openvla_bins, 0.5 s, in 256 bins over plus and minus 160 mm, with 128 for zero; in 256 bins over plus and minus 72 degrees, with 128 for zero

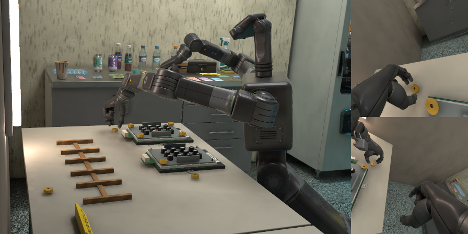R -36 -156 2123, -6 97 25, -99 -9 13, 35, tips 15 12 125, 15 81 125, 6 44 74, -10 40 66, -22 40 59. L -257 29 1950, -6 97 25, 78 20 -59, 34, tips 15 -22 124, 24 -71 125, 6 -72 125, -10 -40 66, -21 -39 59. Base. Camera 568, 6 -97 -25

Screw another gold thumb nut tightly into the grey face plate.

128 128 128 128 128 128 94 128 128 128 128 128 128 128 128 128 128 128 128 128 128 128 127 142 133 128 128 128 90 128 128 128 128 128 128 128 128 128 128 128 128 128 128 128 128 128 128
